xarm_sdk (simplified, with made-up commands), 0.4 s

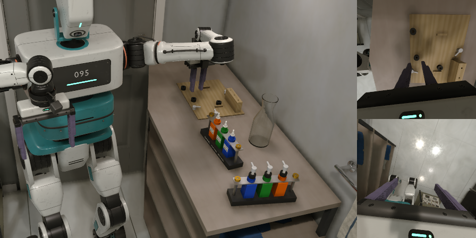R 332 -168 257, 0 0 -100, 0 -100 0, 128. L -27 586 84, 2 -1 -100, 3 100 -1, 34. Base. Camera 1310 -382 1088, -67 45 -58, 49 87 10
right.set_servo_cartesian([332.4, -168.1, 257.2, -179.9, 0.0, 0.0])
right.set_gripper_position(850)
left.set_servo_cartesian([-26.6, 585.6, 83.8, -179.6, 1.0, 178.1])
left.set_gripper_position(229)
base.move(0.0, 0.0, 0.0)

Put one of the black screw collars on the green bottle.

right.set_servo_cartesian([332.5, -168.1, 257.2, -180.0, 0.0, 0.0])
left.set_servo_cartesian([-36.8, 587.7, 56.5, -179.9, 0.4, 177.9])
